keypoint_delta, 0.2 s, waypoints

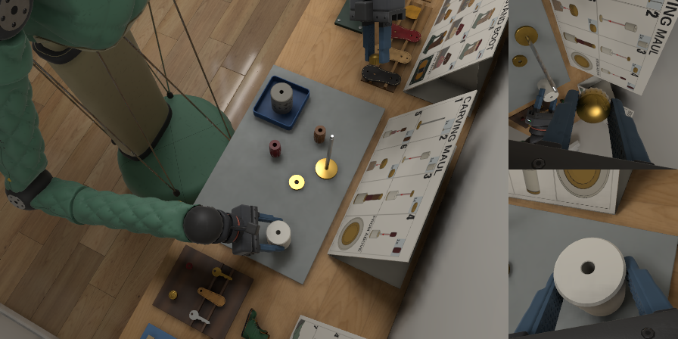R -30 1150 272, 77 64 3, 4 0 -100, 59. L 192 862 581, 6 71 -71, 56 -61 -56, 31. Camera 1213, -7 93 36, 100 8 0

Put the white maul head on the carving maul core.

R503465502500499492501499512 L500500500483518518517480483
